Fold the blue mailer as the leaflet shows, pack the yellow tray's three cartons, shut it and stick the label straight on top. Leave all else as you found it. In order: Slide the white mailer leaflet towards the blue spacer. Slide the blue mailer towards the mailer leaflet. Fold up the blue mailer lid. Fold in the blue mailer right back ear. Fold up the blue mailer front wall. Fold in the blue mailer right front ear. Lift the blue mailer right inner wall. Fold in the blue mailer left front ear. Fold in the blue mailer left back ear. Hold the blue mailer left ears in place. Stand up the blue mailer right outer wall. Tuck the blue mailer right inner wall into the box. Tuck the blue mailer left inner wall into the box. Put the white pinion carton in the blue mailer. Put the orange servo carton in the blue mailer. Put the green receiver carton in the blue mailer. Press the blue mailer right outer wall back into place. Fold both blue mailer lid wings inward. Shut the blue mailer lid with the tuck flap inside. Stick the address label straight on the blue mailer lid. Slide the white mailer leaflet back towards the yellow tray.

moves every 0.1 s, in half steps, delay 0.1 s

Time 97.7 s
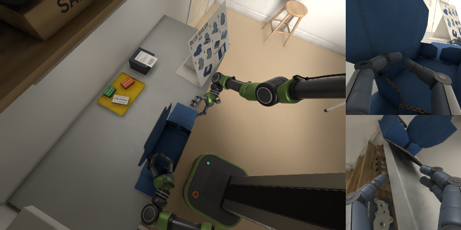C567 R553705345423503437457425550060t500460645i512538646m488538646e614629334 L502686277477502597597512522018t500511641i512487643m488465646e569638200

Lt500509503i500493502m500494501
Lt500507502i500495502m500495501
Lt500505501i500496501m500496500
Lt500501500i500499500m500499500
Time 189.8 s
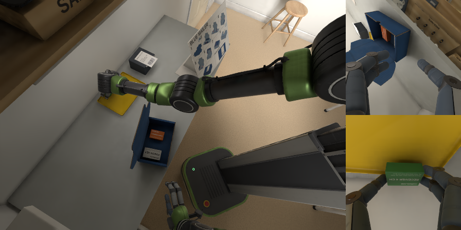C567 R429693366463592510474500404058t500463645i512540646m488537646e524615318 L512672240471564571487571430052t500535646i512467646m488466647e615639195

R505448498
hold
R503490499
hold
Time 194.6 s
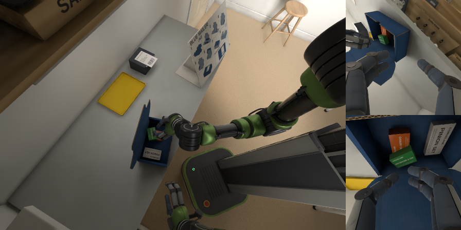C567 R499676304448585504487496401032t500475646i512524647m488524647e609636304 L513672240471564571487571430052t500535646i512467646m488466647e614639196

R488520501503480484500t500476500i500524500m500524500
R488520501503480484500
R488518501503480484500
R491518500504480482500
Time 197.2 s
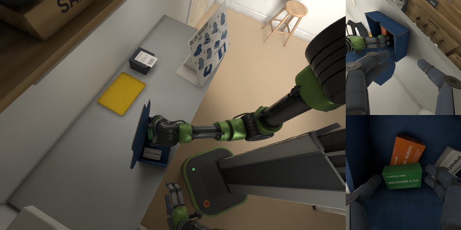C567 R492693304476597495520500402079t500451646i512548647m488547647e595639299 L513672240471564571487571430052t500535646i512467646m488466647e614639196

Rt500503500i500497500m500496500
Rt500504500i500496500
Rm500496500
Rt500504500i500496500m500495500
Rt500504500i500495500
Rt500504500m500495500
Rt500504500i500495500m500495500
Rt500505500i500495500m500495500
Rt500505500i500495500m500495500
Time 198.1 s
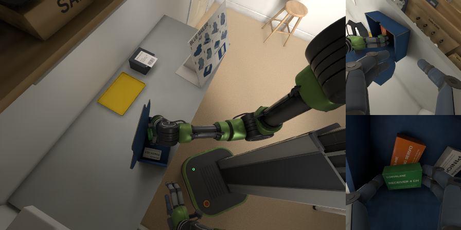C567 R492693304476597495520500402062t500459646i512539647m488538647e595639299 L513672240471564571487571430052t500535646i512467646m488466647e614639196

Rt500500499i500495500m500499500
Rt500501499i500499499
Rt500505499i500497499m500497499
Rt500509499i500496499m500494499
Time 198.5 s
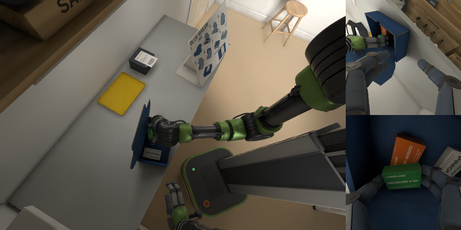C567 R492693304476597495520500402060t500460645i512537647m488537647e595639299 L513672240471564571487571430052t500535646i512467646m488466647e614639196

Rt500510499i500494499m500493499
Ri500493499m500493499
Rt500509499i500492499m500492499
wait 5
R504490500500504500500
R507484499500510500500
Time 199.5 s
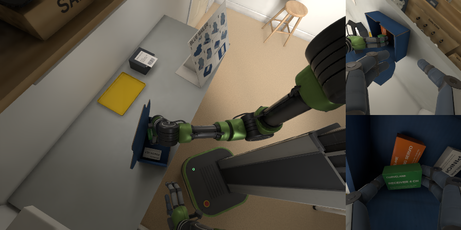C567 R492693304476597495520500402057t500462645i512536646m488536647e595639299 L513672240471564571487571430052t500535646i512467646m488466647e614639196

R514484498500522500500
R520490494500534500500
R526494492500542500500
R526498492500544500500
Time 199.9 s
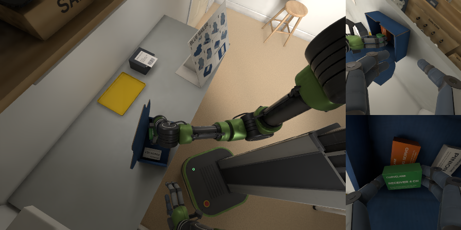C567 R495691304476597499505500400057t500462645i512536646m488536647e595639299 L513672240471564571487571430052t500535646i512467646m488466647e614639196

R522506495500536500500
R517514497500526500500
hold
hold
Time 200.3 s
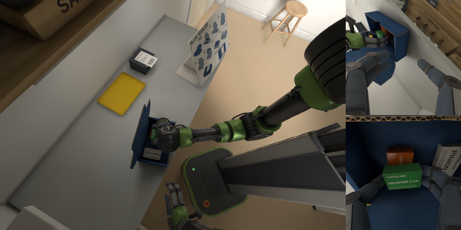C567 R497693303476597503488500401057t500462645i512536646m488536647e594639300 L512672240471564571487571430052t500535646i512467646m488466647e614639196

R503502499
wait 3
Rt500507499i500495499m500494499
Rt500502500i500498500m500498500
Rt500499500i500501500m500501500
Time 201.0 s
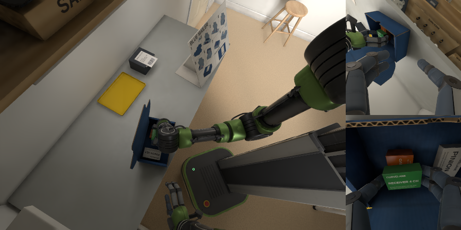C567 R498693303476597503487500401057t500462645i512536646m488536647e594639300 L513672240471564571487571430052t500535646i512467646m488466647e614639196

Rt500498500i500502500m500502500
Rt500497500i500503500m500503500
Rt500496500i500504500m500504500
Rt500490500i500510500m500510500
Rt500492500
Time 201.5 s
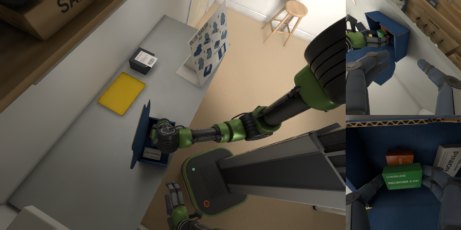C567 R498693303476597503487500401065t500458645i512540646m488540647e594639300 L513672240471564571487571430052t500535646i512467646m488466647e614639196

Rm500506500
hold
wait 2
R501498498503500499500
R498492495514500498500
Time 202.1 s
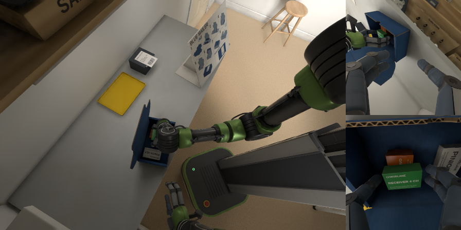C567 R498693303476597503487500401080t500451645i512548646m488547647e594639300 L513672240471564571487571430052t500535646i512467646m488466647e614639196

R496484489530498497500
R493476486541498497500
R493474481547496498500
R491474478546498497500
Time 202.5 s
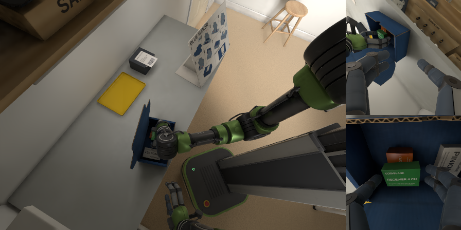C567 R497691302477596517488515402080t500451645i512548646m488547647e590639300 L513672240471564571487571430052t500535646i512467646m488466647e614639196

R491480472541498497500
R491490463529498498500
R492502456
R494512462
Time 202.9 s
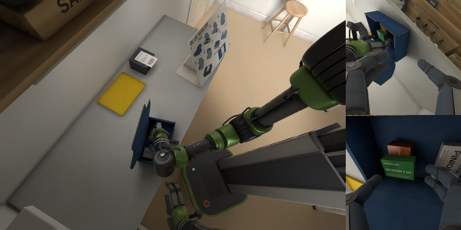C567 R495688298478590536490535407080t500451645i512548646m488547647e583639297 L512672240471564571487571430052t500535646i512467646m488466647e614639196

R498520477
R501516494
R505510509
R505506518
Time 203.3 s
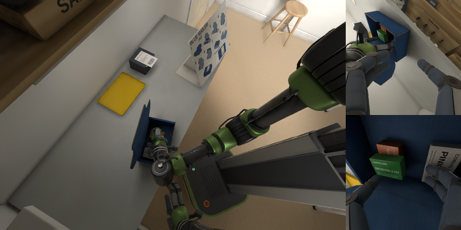C567 R494690294478590538490537407079t500451645i512547646m488547647e582639296 L513672240471564571487571430052t500535646i512467646m488466647e614639196

R507506523
R506506525i500500501
R506506525
R507504519
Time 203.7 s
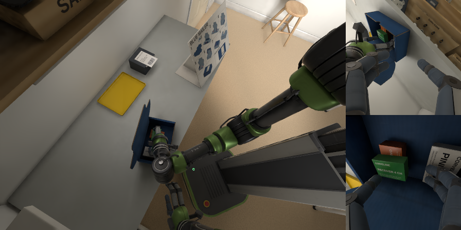C567 R495690297478590537490536407079t500451645i512546646m488547647e583639297 L513672240471564571487571430052t500535646i512467646m488466647e614639195

Ri500503501
hold
hold
R502498501
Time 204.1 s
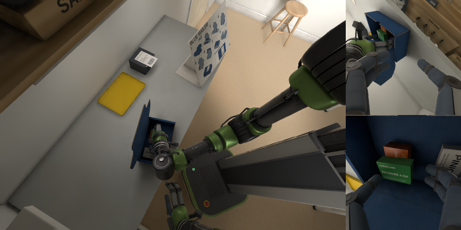C567 R495691299478590538490536407080t500451645i512548647m488547647e584639298 L512672240471564571487571430052t500535646i512467646m488466647e614639196

Ri500499499
R502494501497500501500t500505500i500498499m500496500 L500496496503498499500
R505470503487502500500t500512500i500490499m500488500 L491486478511492494500
R511442505473504501500t500512500i500488500 L480472458520484490500
R517428517462506502500t500512500i500488500m500488500 L471462440529476485500
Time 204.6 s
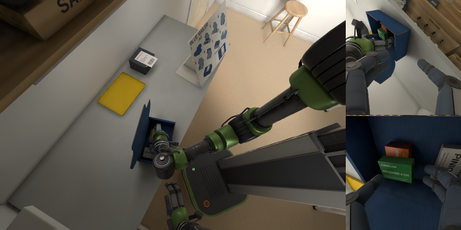C567 R496689299478591535490534406068t500458645i512544646m488541647e584639298 L512671239471563572489573432052t500535646i512467646m488466647e614639195

R523430526456508504500t500512500i500488500m500488500 L468456432532474484500
R527442532455510506500t500512500i500488500m500488500 L465456428533472482500
R526450525457510506500t500511500i500488500m500489500 L467458434533474482500
R516464485466500506500t500505500i500495500m500494500 L475468451524480487500
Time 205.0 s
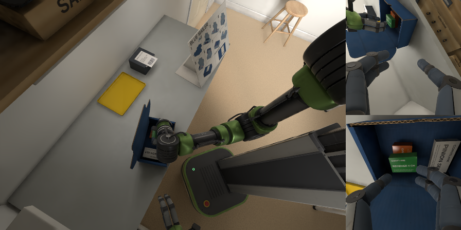C567 R499679303477597512485508402036t500473645i512528647m488526647e592639300 L506664227465552578507584447052t500535646i512467646m488466647e609638194

R504478440478488505500t500503500i500495500m500496500 L487480472
R495490398487478505500t500502499i500498499m500498499
R489496382491474505500t500506498i500496499m500495498 L500496496
R491498405494480504500t500501500i500499500m500499500
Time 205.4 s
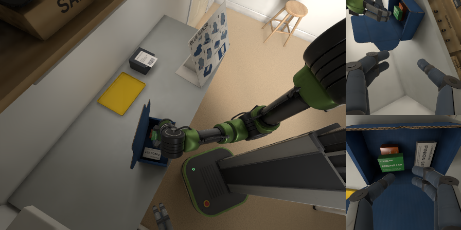C567 R499676294475597501491498400029t500477645i512524646m488522646e593639300 L504662224462548579512587452052t500535646i512467646m488466647e607638193

Rt500503500i500498500m500497500
Rt500505499i500496499m500496499
Rt500498501i500499501m500501501
Rm500503501
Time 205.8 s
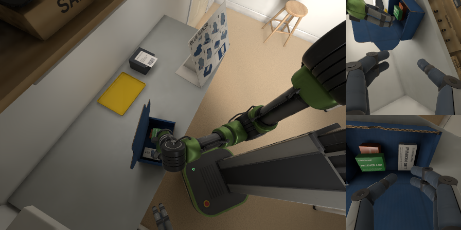C567 R498676284474596497498496400021t500481644i512520646m488518646e591639300 L504662224462548579512587452052t500535646i512467646m488466647e607638193

hold
Ri500501500
hold
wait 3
R503498499 L502500501 B500499497
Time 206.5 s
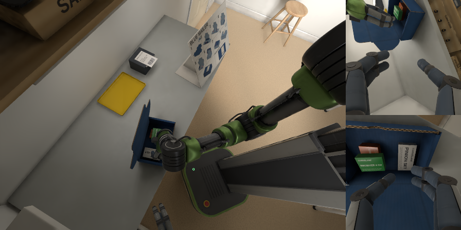C567 R498676284474596497498496400028t500477646i512522647m488522647e591639300 L504662224462548579512587452052t500535646i512467646m488466647e607638193

B498497486
B496493471
L502498505 B494489456
B492485444
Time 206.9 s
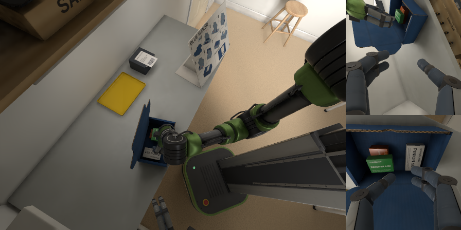C567 R501676295473596499490496401028t500477646i512522647m488522647e594639305 L502662234468548582508587452052t500535646i512467646m488466647e603638197

B491483434
B490482427
B489482423
B489481424
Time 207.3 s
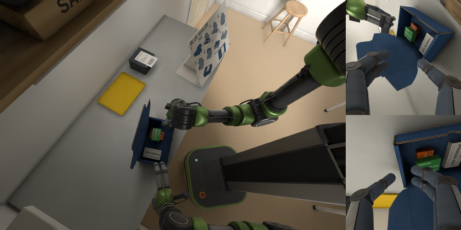C567 R514676327474596504471496405028t500477646i512522647m488522647e607639318 L503662268485548586499587451052t500535646i512467646m488466647e594638210

R502498498 B490482428
B491484435
B492487445
B494490458
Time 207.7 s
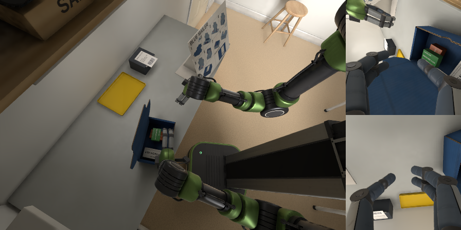C567 R532676354475596509453496412028t500477646i512522647m488522647e622639327 L510662298502549587489587452052t500535646i512467646m488466647e588638224

B496493473
B499497488
hold
hold
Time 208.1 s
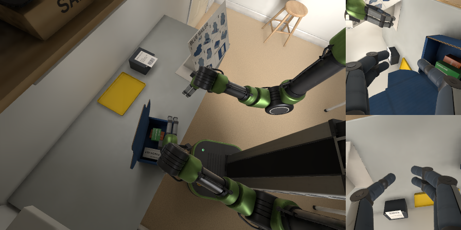C567 R537676361475596510449496414028t500477646i512522647m488522647e626639329 L512662305506548587487587453052t500535646i512467646m488466647e587638228

hold
hold
hold
hold
